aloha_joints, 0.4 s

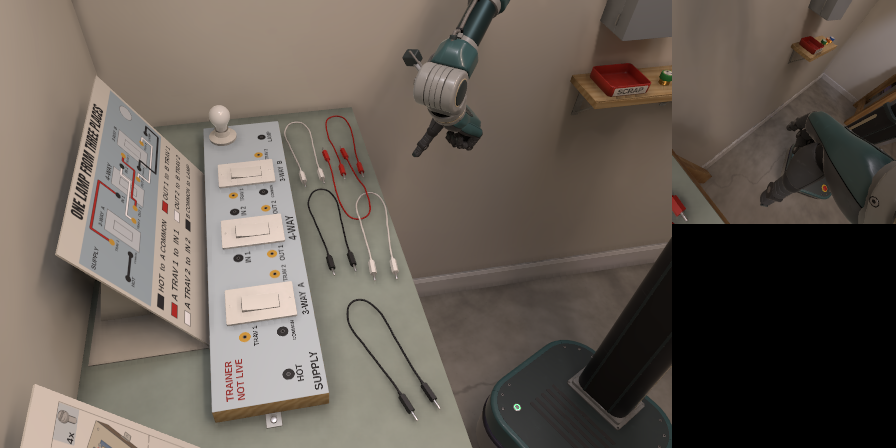R joints -14 74 -20 107 66 -98 -147, 230 -450 101, 7 -25 -96, -99 7 -10, 72, tips 15 -12 123, 15 106 124, 6 43 74, -10 40 66, -21 39 60. Torso joints 899. Base. Camera 910 145 787, -40 -56 -72, -82 57 1
[-0.246, 1.285, -0.341, 1.866, 1.159, -1.710, -2.560, 0.75, 0.015, -0.012, 0.123, 0.015, 0.106, 0.124, 0.006, 0.043, 0.074, -0.010, 0.040, 0.066, -0.021, 0.039, 0.060, 0.899, 0.000, 0.000, 0.000]

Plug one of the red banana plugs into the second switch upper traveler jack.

[-0.233, 1.306, -0.374, 1.855, 1.154, -1.754, -2.669, 0.75, 0.015, -0.012, 0.123, 0.016, 0.106, 0.124, 0.006, 0.043, 0.074, -0.010, 0.040, 0.066, -0.021, 0.039, 0.060, 0.899, 0.000, 0.000, 0.000]
